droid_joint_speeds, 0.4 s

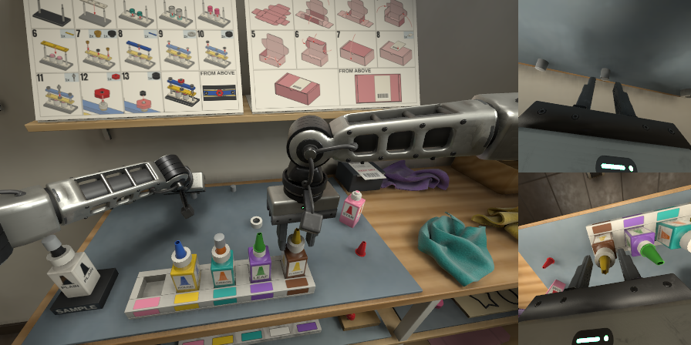R joints 107 36 -106 112 -80 80 -109, 397 -119 122, 0 0 -100, -3 100 0, 46. L joints 80 21 -93 65 -131 53 -120, 687 131 53, 67 0 -74, -1 100 0, 33. Torso joints 416. Base. Camera 129 -12 451, 84 -11 -53, -13 -99 0

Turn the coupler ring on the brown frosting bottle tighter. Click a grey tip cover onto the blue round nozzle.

[-0.02, 0.01, 0.03, 0.00, -0.01, 0.02, -0.32, 0.58, -0.02, -0.04, 0.00, -0.09, 0.01, -0.05, -0.03, 0.70, 0.000, 0.000, 0.000, 0.000]
